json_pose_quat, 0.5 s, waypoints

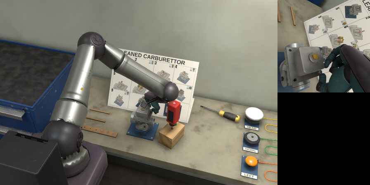R 554 -145 110, 12 -2 -99, 67 74 6, 6, tips 18 32 106, 18 62 108, 7 44 74, -10 41 65, -22 39 59. Base. Camera -445 -399 1097, 72 23 -65, 30 -95 0
{"arm": {"position": [0.554, -0.145, 0.110], "rotation": [0.059, 0.362, 0.930, 0.010], "gripper": 0.006, "thumb": [0.018, 0.032, 0.106], "index": [0.018, 0.062, 0.108], "middle": [0.007, 0.044, 0.074], "ring": [-0.010, 0.041, 0.065], "little": [-0.022, 0.039, 0.059]}, "base": [0.000, 0.000, 0.000]}

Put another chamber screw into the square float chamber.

{"arm": {"position": [0.532, -0.104, 0.162], "rotation": [0.063, 0.472, 0.879, -0.003], "ring": [-0.010, 0.040, 0.066], "little": [-0.021, 0.039, 0.059]}, "base": [0.000, 0.000, -0.001]}
